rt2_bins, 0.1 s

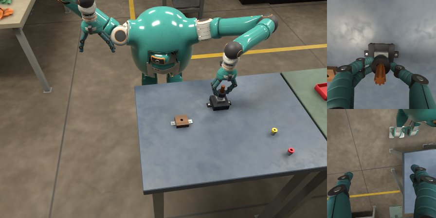R 305 -317 252, 0 0 -100, 0 100 0, 126, tips 0 -75 146, 12 74 147, -12 74 147. L 460 267 92, 1 -1 -100, -5 100 -1, 34, tips 0 25 145, 12 -25 146, -12 -26 146. Base. Camera 1278 -59 912, -66 3 -75, 5 100 0

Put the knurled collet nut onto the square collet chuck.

0 128 128 128 128 128 128 0 128 128 128 128 128 128 128 128 128 128 128 127 128 128 128 217 128 128 128 128 128 128 128 128 128 128 128 128
